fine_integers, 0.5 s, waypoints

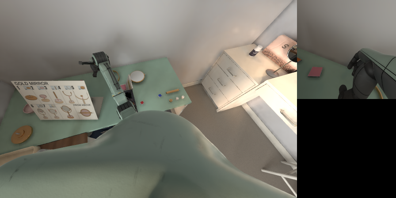R 586 526 125, -19 40 -90, 88 47 3, 36, tips 20 18 136, 20 94 137, 7 52 90, -13 49 80. Base. Camera 94 10 719, 47 7 -88, 15 -99 0
58581,52591,12459,-13983,-23542,-3585,3593,1990,1818,13591,2033,9421,13733,740,5219,8960,-1332,4884,7989,0,0,0

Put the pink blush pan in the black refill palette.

55101,65392,8137,-9454,-24700,-2564,3607,1997,1815,13581,2035,9426,13729,738,5220,8970,-1330,4883,7999,17,0,-4
